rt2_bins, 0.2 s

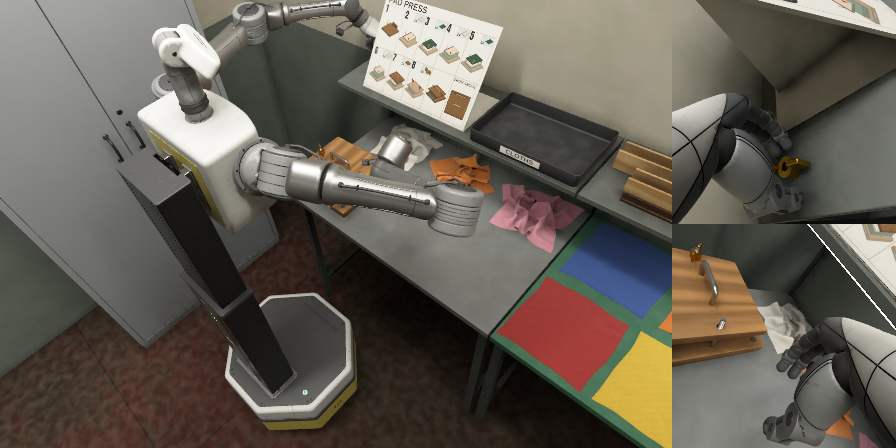R 499 -194 988, 0 0 -100, 78 63 0, 54, tips 13 15 134, 25 86 136, 6 86 135, -11 87 131. L 859 157 1118, 25 8 -96, -30 95 0, 43, tips 14 -21 134, 25 -81 135, 7 -81 135, -11 -43 72. Base. Camera -288 -924 2050, 38 53 -76, 70 -70 -14

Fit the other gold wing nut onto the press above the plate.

0 128 128 128 128 128 128 121 128 128 128 128 128 128 128 128 128 128 128 128 128 128 128 128 128 128 149 128 128 128 128 128 128 128 128 128 128 128 128 128 128 128
